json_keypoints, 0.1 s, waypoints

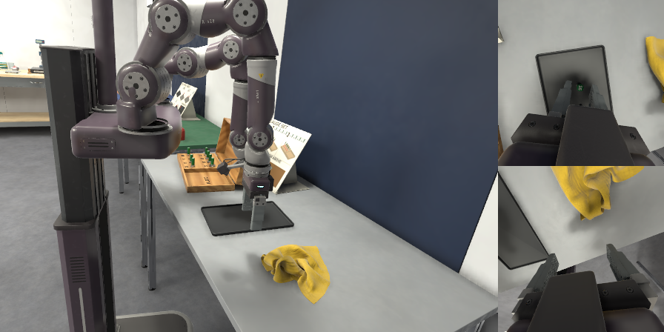R 338 -268 152, -1 0 -100, 1 -100 0, 94. L 437 -19 97, 42 -8 -90, -20 -98 0, 36. Base. Camera 128 -992 562, 24 91 -34, 97 -22 9
{"right": {"points": [338.5, -268.6, 272.0, 337.3, -211.1, 152.2, 338.3, -325.1, 151.8]}, "left": {"points": [387.1, -8.9, 205.3, 431.7, -46.3, 96.7, 442.8, 8.5, 96.8]}, "base": [0.0, 0.0, 0.000]}

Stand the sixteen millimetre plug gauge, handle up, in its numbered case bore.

{"right": {"points": [338.1, -267.4, 272.1, 338.0, -210.6, 152.0, 338.0, -324.6, 152.1]}, "left": {"points": [386.7, -9.6, 171.3, 431.8, -46.2, 62.7, 442.0, 8.7, 62.8]}, "base": [-0.2, -0.1, 0.000]}
